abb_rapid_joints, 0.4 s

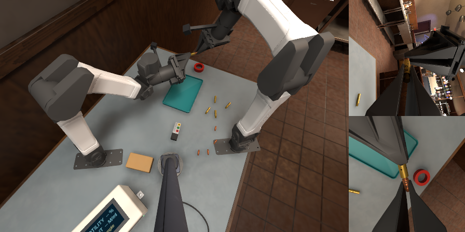R joints 13 8 76 77 82 85, 403 -154 229, 28 21 -94, 89 29 34, 6. L joints 48 14 128 -51 67 -114, 393 -111 223, 33 -94 -1, -38 -14 91, 9. Camera -96 -6 626, 47 -5 -88, -10 -99 0
T_ROB_R: MoveAbsJ [12.6,8.0,75.6,77.4,81.8,84.7], vmax, fine, tool0;
T_ROB_R: g_MoveTo 6.5;
T_ROB_L: MoveAbsJ [47.8,13.7,128.0,-51.3,67.0,-114.2], vmax, fine, tool0;
T_ROB_L: g_MoveTo 8.5;

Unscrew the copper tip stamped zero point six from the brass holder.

T_ROB_R: MoveAbsJ [12.6,6.0,80.2,72.8,81.8,84.7], vmax, fine, tool0;
T_ROB_R: g_MoveTo 0.0;
T_ROB_L: MoveAbsJ [48.0,12.3,127.0,-48.0,67.5,-96.8], vmax, fine, tool0;
T_ROB_L: g_MoveTo 0.0;
